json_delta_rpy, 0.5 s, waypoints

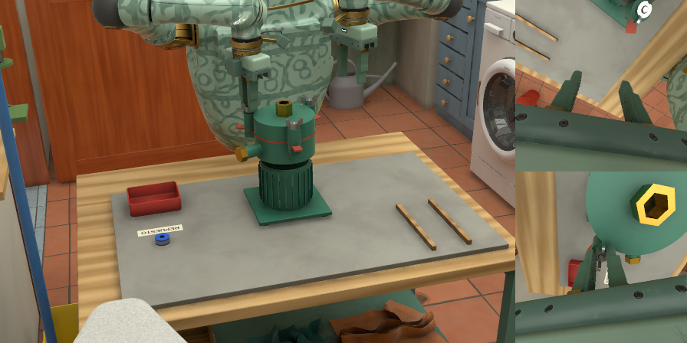R 449 -125 258, 0 0 -100, 93 38 0, 16. L 451 115 300, -1 0 -100, -94 -33 1, 54. Base. Camera 1910 -436 836, -87 19 -45, 24 97 -4

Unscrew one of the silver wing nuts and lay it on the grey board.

{"right": {"position": {"x": 0.6, "y": 0.0, "z": 0.5}, "rotation": {"roll": 0.1, "pitch": 0.0, "yaw": 67.5}, "grip": 0.00}, "left": {"position": {"x": 0.3, "y": -0.1, "z": -0.2}}}
